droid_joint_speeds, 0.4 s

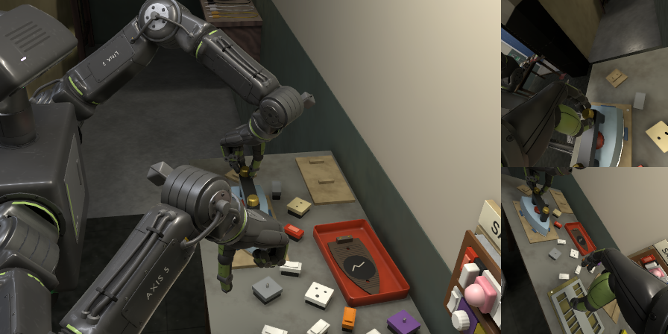R joints 129 78 -95 120 108 -78 11, 378 -276 212, 0 0 -100, 82 57 0, 68, tips 15 5 125, 24 88 126, 6 88 126, -10 40 66, -21 39 59. L joints 132 2 -137 79 141 -103 173, 438 116 129, 0 0 -100, 59 -81 0, 16, tips 16 -31 124, 24 -63 125, 7 -62 125, -10 -43 56, -22 -42 51. Torso joints 270. Base. Camera 271 -856 782, 15 82 -55, 99 -16 3

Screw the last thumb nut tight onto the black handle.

[0.00, 0.00, 0.00, 0.00, 0.00, 0.00, 0.00, 0.29, 0.000, 0.000, 0.000, 0.000, 0.000, 0.000, 0.000, 0.000, 0.000, 0.000, 0.000, 0.000, 0.000, 0.000, 0.000, 0.00, 0.00, 0.00, 0.00, 0.00, 0.00, 0.00, 0.99, 0.000, 0.000, 0.000, 0.000, 0.000, 0.000, 0.000, 0.000, 0.000, 0.000, 0.000, 0.000, 0.000, 0.000, 0.000, 0.000, 0.000, 0.000, 0.000]
